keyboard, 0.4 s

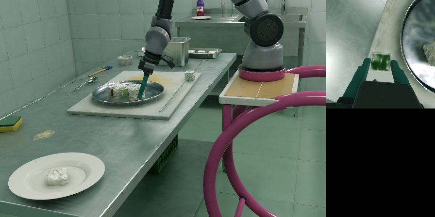R -114 481 1507, -36 93 1, 4 0 100, 43. Camera 1436, -2 34 94, 100 5 0

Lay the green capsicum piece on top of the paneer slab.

> a21 r4 s49 x5
